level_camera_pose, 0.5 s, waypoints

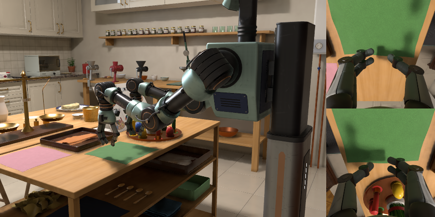R -134 393 1515, 0 100 -4, -84 3 55, 31, tips 0 -24 146, 12 23 147, -12 24 147. L -244 394 1348, 2 100 3, 83 0 -55, 30, tips 0 24 145, 12 -23 147, -12 -23 146. Base. Camera 1226, 0 18 98, 100 0 0
R466598629500600496416503555031t500500500i500500500m500500500 L439598587502600503583500445030t500500500i500500500m500500500 B500500500

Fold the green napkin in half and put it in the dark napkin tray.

R465612629501600496417503555030 L437612588503600501583499445030m500499501 B499500500
